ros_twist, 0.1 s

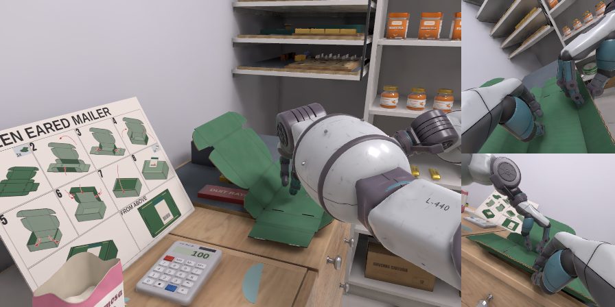R 533 -23 45, 38 27 -88, 90 12 42, 0, tips 23 49 151, 31 68 155, 6 70 154. L 643 30 55, 12 -23 -97, -44 86 -26, 12, tips 22 -41 153, 30 -74 155, 6 -74 154. Base. Camera 404 890 422, 41 -86 -31, -90 -43 1

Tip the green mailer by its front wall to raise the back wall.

right_twist: {linear: {x: 0.000, y: 0.000, z: 0.000}, angular: {x: 0.00, y: 0.00, z: 0.00}}
right_gripper: {position: 0.000}
right_thumb: {thumb_x: 0.000, thumb_y: 0.000, thumb_z: 0.000}
right_index: {index_x: 0.000, index_y: 0.000, index_z: 0.000}
right_middle: {middle_x: 0.000, middle_y: 0.000, middle_z: 0.000}
left_twist: {linear: {x: 0.002, y: 0.001, z: -0.076}, angular: {x: 0.00, y: 0.00, z: 0.00}}
left_gripper: {position: 0.013}
left_thumb: {thumb_x: 0.000, thumb_y: 0.000, thumb_z: 0.000}
left_index: {index_x: 0.000, index_y: 0.000, index_z: 0.000}
left_middle: {middle_x: 0.000, middle_y: 0.000, middle_z: 0.000}
cmd_vel: {linear: {x: 0.000, y: 0.000}, angular: {z: 0.00}}
